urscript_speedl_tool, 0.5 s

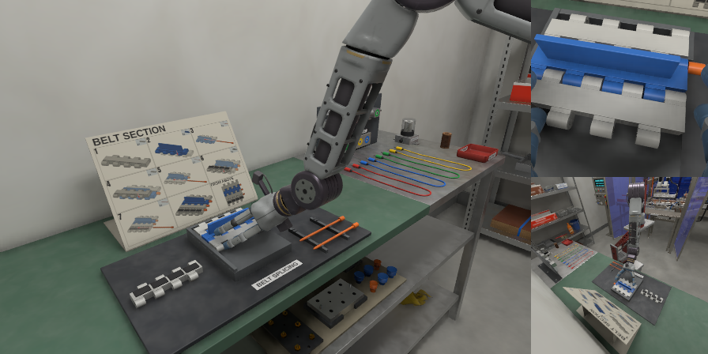R -65 427 710, -62 61 49, 61 -1 79, 126, tips 18 -72 147, 18 71 147, -18 72 147, -18 -73 146. Base. Camera 490, -1 39 92, 100 3 0

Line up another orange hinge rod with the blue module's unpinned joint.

speedl(in_tool([0.032, 0.013, -0.048, 0.08, 0.00, -0.06]), a=5)
rq_move(17)
set_thumb([0.000, 0.012, 0.000])
set_index([0.000, -0.014, 0.000])
set_middle([0.000, -0.015, 0.001])
set_ring([0.000, 0.015, 0.000])
set_base([0.000, 0.000, 0.000])
